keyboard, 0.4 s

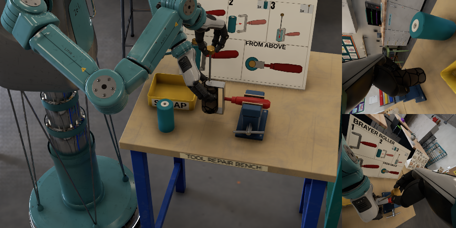R 64 968 1270, 1 100 0, 83 -1 56, 18, tips 14 30 124, 24 64 125, 6 63 125. L 62 1127 1270, 64 76 2, -2 0 100, 42, tips 16 -17 124, 21 -75 125, 4 -73 125. Base. Camera 1245, -3 69 72, 100 5 0

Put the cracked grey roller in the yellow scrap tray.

R> a1 s1 x15 L> a19 r1 w5 x15
